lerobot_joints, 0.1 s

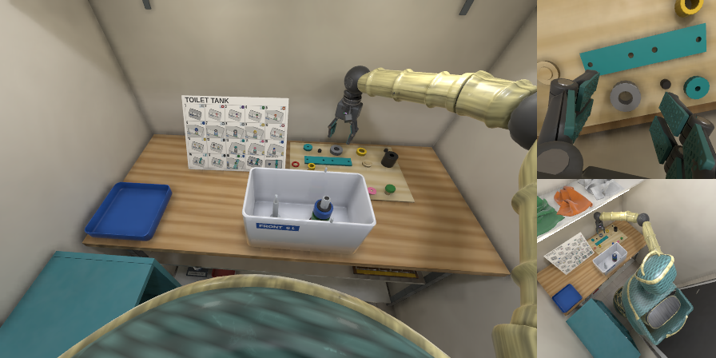R joints 101 20 63 69 109 73 -118, 922 -79 128, 0 0 -100, 32 95 -1, 69. Torso joints 678. Base. Camera 126 20 704, 63 17 -75, 26 -97 0
{"j1.pos": 101.3, "j2.pos": 20.3, "j3.pos": 63.2, "j4.pos": 68.9, "j5.pos": 108.8, "j6.pos": 73.5, "j7.pos": -117.9, "grip.pos": 61, "t1.pos": 678.5, "forward.pos": 0.0, "left.pos": 0.0, "turn_left.pos": 0.0}

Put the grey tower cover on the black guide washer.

{"j1.pos": 98.6, "j2.pos": 18.5, "j3.pos": 63.6, "j4.pos": 64.2, "j5.pos": 107.5, "j6.pos": 72.9, "j7.pos": -127.7, "grip.pos": 61, "t1.pos": 678.4, "forward.pos": 0.1, "left.pos": 0.0, "turn_left.pos": 0.0}
